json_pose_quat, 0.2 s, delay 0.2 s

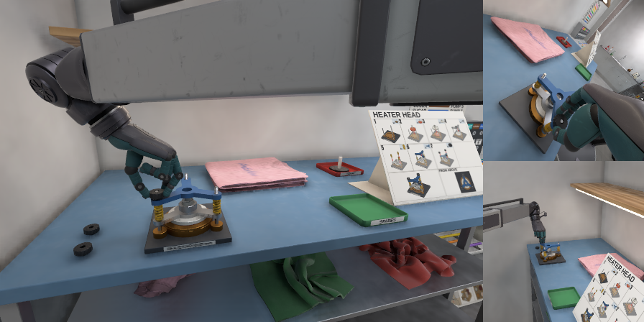R 509 509 114, 0 0 -100, 26 -97 0, 20, tips 15 29 122, 25 63 123, 6 65 122, -8 28 64, -17 31 56. Base. Camera 72 425 291, 95 -18 -26, -18 -98 2
{"arm": {"position": [0.509, 0.509, 0.114], "rotation": [0.001, -0.991, -0.131, -0.001], "gripper": 0.020, "thumb": [0.015, 0.029, 0.122], "index": [0.025, 0.063, 0.123], "middle": [0.006, 0.065, 0.122], "ring": [-0.008, 0.028, 0.064], "little": [-0.017, 0.031, 0.056]}, "base": [0.000, 0.000, 0.000]}

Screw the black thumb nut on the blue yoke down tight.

{"arm": {"position": [0.508, 0.509, 0.115], "rotation": [0.000, -0.990, -0.139, -0.001], "gripper": 0.023, "thumb": [0.015, 0.028, 0.122], "index": [0.025, 0.066, 0.123], "middle": [0.006, 0.066, 0.122], "little": [-0.017, 0.031, 0.057]}}
